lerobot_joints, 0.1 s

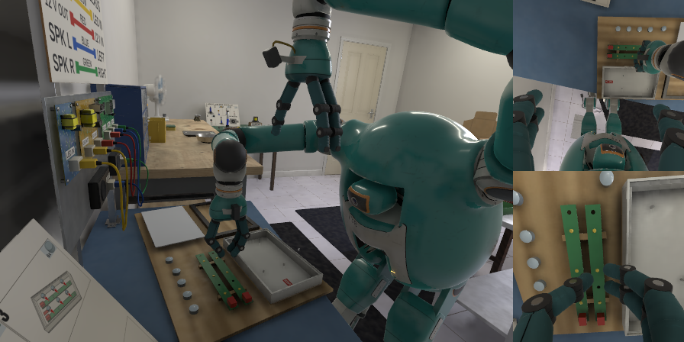R joints 96 52 -62 103 84 -95 -111, 497 -110 75, -1 -1 -100, -100 -2 1, 11, tips 0 -15 146, 12 14 146, -12 14 147. L joints 145 51 -75 89 -57 106 -15, 438 45 381, 0 0 -100, 0 -100 0, 126, tips 0 75 145, 12 -74 147, -12 -74 147. Torso joints 390. Base. Camera 732 414 445, -48 -83 -28, -87 48 7
{"right_j1.pos": 96.5, "right_j2.pos": 52.3, "right_j3.pos": -62.5, "right_j4.pos": 102.7, "right_j5.pos": 84.2, "right_j6.pos": -95.0, "right_j7.pos": -110.6, "right_grip.pos": 9, "right_thumb_x.pos": 0.0, "right_thumb_y.pos": -14.7, "right_thumb_z.pos": 145.6, "right_index_x.pos": 11.5, "right_index_y.pos": 13.8, "right_index_z.pos": 146.4, "right_middle_x.pos": -11.5, "right_middle_y.pos": 14.0, "right_middle_z.pos": 146.8, "left_j1.pos": 144.9, "left_j2.pos": 51.0, "left_j3.pos": -74.6, "left_j4.pos": 88.6, "left_j5.pos": -57.4, "left_j6.pos": 105.7, "left_j7.pos": -14.7, "left_grip.pos": 100, "left_thumb_x.pos": 0.0, "left_thumb_y.pos": 75.1, "left_thumb_z.pos": 145.4, "left_index_x.pos": 11.5, "left_index_y.pos": -74.0, "left_index_z.pos": 146.6, "left_middle_x.pos": -11.5, "left_middle_y.pos": -74.0, "left_middle_z.pos": 146.6, "t1.pos": 389.5, "forward.pos": 0.0, "left.pos": 0.0, "turn_left.pos": 0.0}

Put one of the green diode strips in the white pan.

{"right_j1.pos": 96.1, "right_j2.pos": 49.1, "right_j3.pos": -63.7, "right_j4.pos": 101.1, "right_j5.pos": 82.2, "right_j6.pos": -93.9, "right_j7.pos": -109.5, "right_grip.pos": 9, "right_thumb_x.pos": 0.0, "right_thumb_y.pos": -15.0, "right_thumb_z.pos": 145.7, "right_index_x.pos": 11.5, "right_index_y.pos": 14.6, "right_index_z.pos": 146.9, "right_middle_x.pos": -11.5, "right_middle_y.pos": 14.3, "right_middle_z.pos": 146.9, "left_j1.pos": 144.9, "left_j2.pos": 51.1, "left_j3.pos": -74.6, "left_j4.pos": 88.6, "left_j5.pos": -57.3, "left_j6.pos": 105.7, "left_j7.pos": -14.7, "left_grip.pos": 100, "left_thumb_x.pos": 0.0, "left_thumb_y.pos": 75.1, "left_thumb_z.pos": 145.4, "left_index_x.pos": 11.5, "left_index_y.pos": -74.0, "left_index_z.pos": 146.6, "left_middle_x.pos": -11.5, "left_middle_y.pos": -74.0, "left_middle_z.pos": 146.6, "t1.pos": 389.6, "forward.pos": 0.0, "left.pos": 0.0, "turn_left.pos": 0.0}
